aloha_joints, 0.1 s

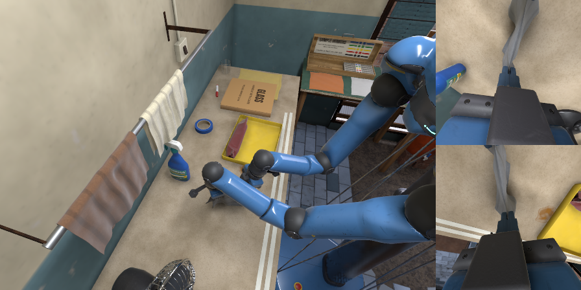R joints -31 13 107 -9 -110 -5, 483 -15 970, 22 -4 -97, 50 -85 15, 3. L joints -13 31 80 10 -107 -131, 599 54 971, 2 -17 -98, -53 83 -16, 4. Torso joints 742. Base. Camera 456 525 1845, 18 -64 -75, -97 -25 -1
[-0.234, 0.541, 1.389, 0.172, -1.867, -2.289, 0.04, -0.536, 0.227, 1.870, -0.158, -1.922, -0.079, 0.04, 0.742, 0.000, 0.000, 0.000]

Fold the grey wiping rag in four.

[-0.227, 0.538, 1.429, 0.196, -1.867, -2.251, 0.04, -0.531, 0.240, 1.889, -0.196, -1.938, -0.133, 0.00, 0.742, 0.000, 0.000, 0.000]
